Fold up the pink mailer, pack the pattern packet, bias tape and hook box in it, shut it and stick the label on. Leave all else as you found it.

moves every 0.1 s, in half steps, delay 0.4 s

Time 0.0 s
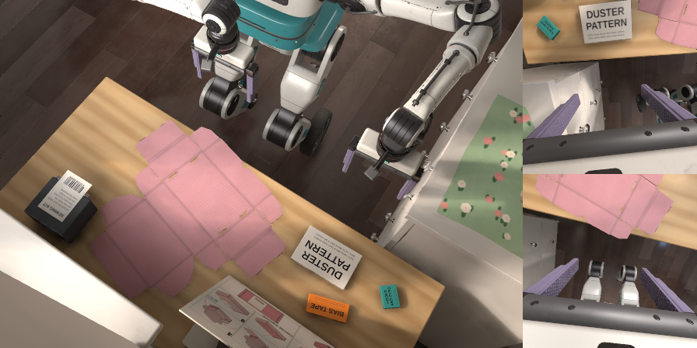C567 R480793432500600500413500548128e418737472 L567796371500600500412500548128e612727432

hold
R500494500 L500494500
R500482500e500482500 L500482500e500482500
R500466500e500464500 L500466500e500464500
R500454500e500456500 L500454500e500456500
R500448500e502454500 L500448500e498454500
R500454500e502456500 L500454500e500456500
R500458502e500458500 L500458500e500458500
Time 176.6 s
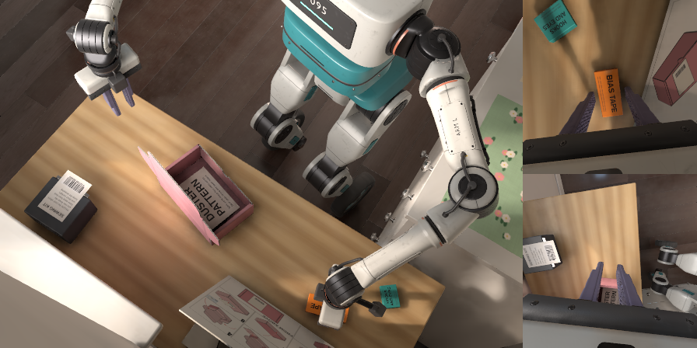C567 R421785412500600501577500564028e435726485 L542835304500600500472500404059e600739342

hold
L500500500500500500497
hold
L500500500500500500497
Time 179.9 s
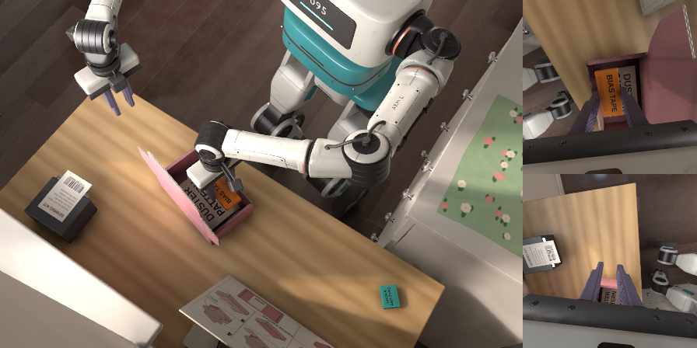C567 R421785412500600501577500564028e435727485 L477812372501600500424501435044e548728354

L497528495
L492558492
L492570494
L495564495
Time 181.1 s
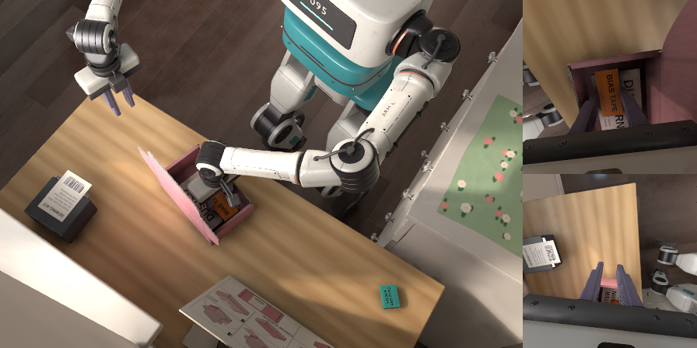C567 R421785412500600501577500564028e435727485 L476831370500600500424500435044e545739356

hold
L500494500
L502462501
L505430505e515456492
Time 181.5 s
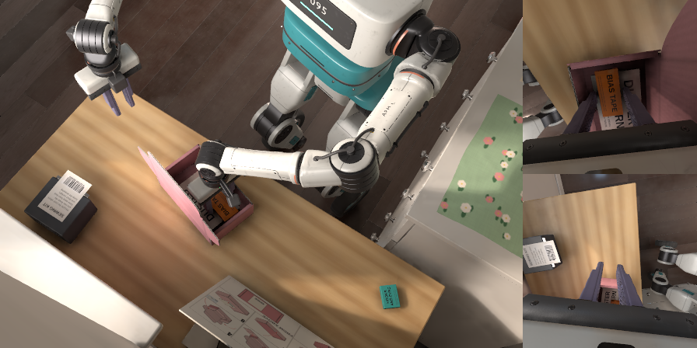C567 R421785412500600501577500564028e435727485 L476831370500600500424500435055e545739356

L514426507e520448491
L526442506500502500500e528458487
L545468489500506500500e544478477
L561490470500512500500e558490469
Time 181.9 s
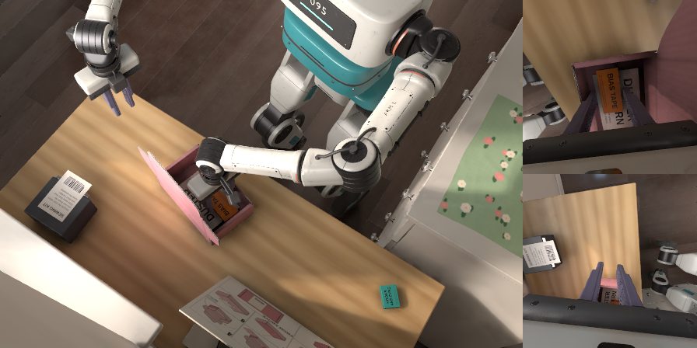C567 R421785412500600501577500564028e435727485 L476825370500600500424500435055e546737355

L579502455501516498500
L591504446501516498503
L596506440500516500500
L598504440500516500500
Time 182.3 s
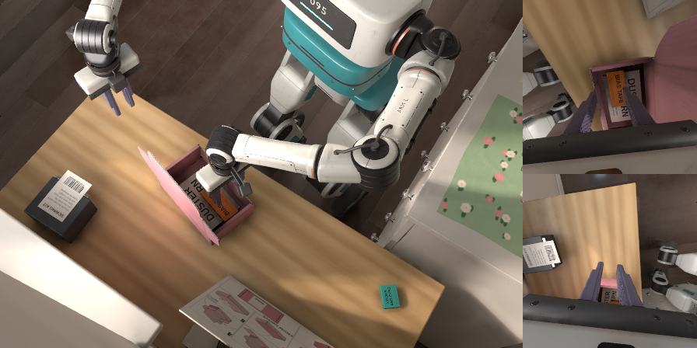C567 R421785412500600501577500564028e435727485 L484815369499600499422499437055e553728352

L600504439500516498500
L600506439500516498500e601500493
L600506439500514498500
L601504441500514498500
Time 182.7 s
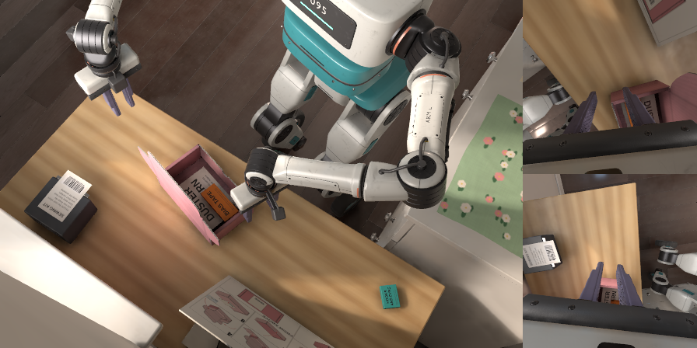C567 R421785412500600501577500564028e435726485 L504816357499600500415499448055e573728344

L600506439500514498500
L600504439500514498503
L600504439500516498500
L600504439500516498500
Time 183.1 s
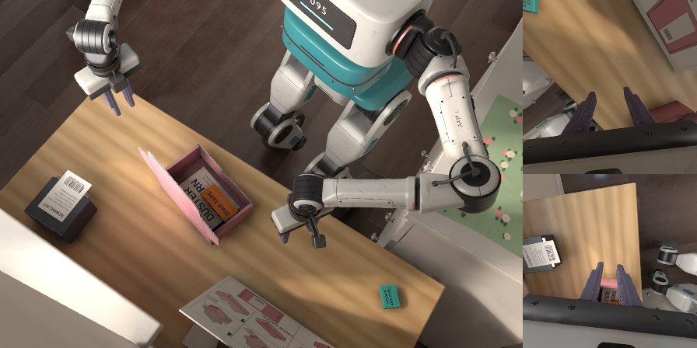C567 R421785412500600501577500564028e435727485 L526817344499600500409499458058e596729342

L600506439500516498500
L598506440500516498500
L597506442500516498500
L591504444500518500500
